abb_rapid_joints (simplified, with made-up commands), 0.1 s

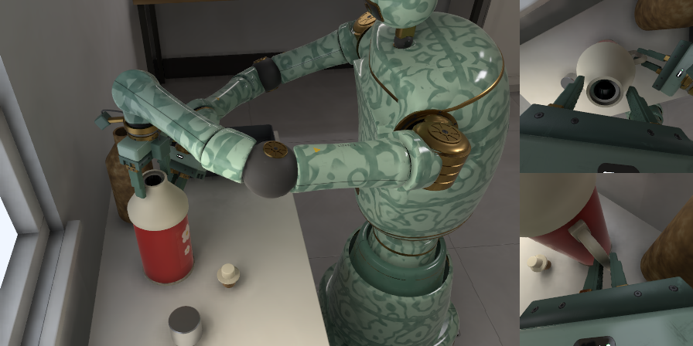R joints 74 15 -69 82 -139 63 -14, 621 58 840, 38 58 -72, 84 -54 0, 13. L joints 111 20 -88 62 -128 123 150, 628 156 990, 0 2 -100, -50 -86 -1, 72. Torso joints 231. Base. Camera 441 942 1688, -3 -75 -66, -100 4 0
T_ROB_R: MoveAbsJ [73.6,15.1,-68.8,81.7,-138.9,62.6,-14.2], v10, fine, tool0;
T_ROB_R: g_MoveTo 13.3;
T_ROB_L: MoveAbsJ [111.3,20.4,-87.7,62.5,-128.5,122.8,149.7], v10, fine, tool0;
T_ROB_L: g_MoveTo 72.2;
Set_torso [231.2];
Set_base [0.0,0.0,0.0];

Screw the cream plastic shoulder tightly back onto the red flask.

T_ROB_R: MoveAbsJ [73.5,15.2,-68.9,81.9,-139.2,62.4,-14.2], v20, fine, tool0;
T_ROB_R: g_MoveTo 0.4;
T_ROB_L: MoveAbsJ [111.2,20.5,-87.6,62.6,-128.7,122.8,150.9], v10, fine, tool0;
Set_base [0.0,0.2,0.0];
